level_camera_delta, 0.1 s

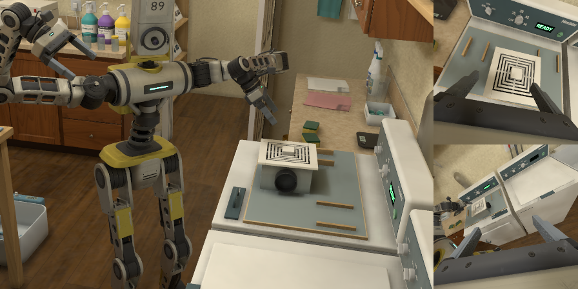R -348 416 1391, 82 56 -10, -28 23 -93, 110. L 233 656 1708, 64 77 -8, -13 1 -99, 110. Base. Camera 896, 2 42 91, 100 -5 0

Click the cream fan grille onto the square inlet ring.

R500500500 L498498501501499500500 B500500500
